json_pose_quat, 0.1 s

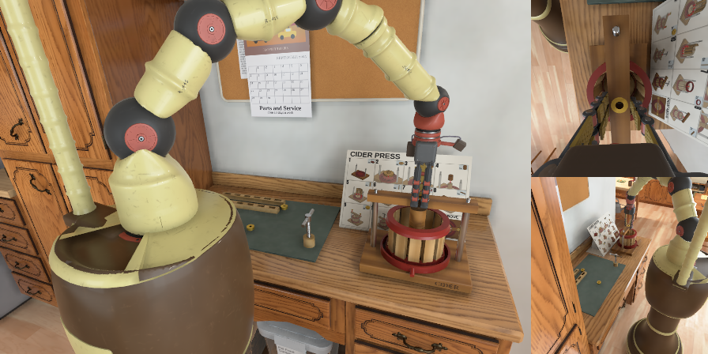R 598 -431 231, 0 1 -100, 99 14 0, 39. Base. Camera -343 -541 699, 76 52 -39, 53 -84 -9
{"arm": {"position": [0.598, -0.431, 0.231], "rotation": [0.004, -0.655, -0.755, -0.004], "gripper": 0.039}, "base": [0.000, 0.000, 0.000]}

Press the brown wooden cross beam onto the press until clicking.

{"arm": {"position": [0.597, -0.431, 0.224], "rotation": [0.001, -0.655, -0.755, -0.001], "gripper": 0.028}}
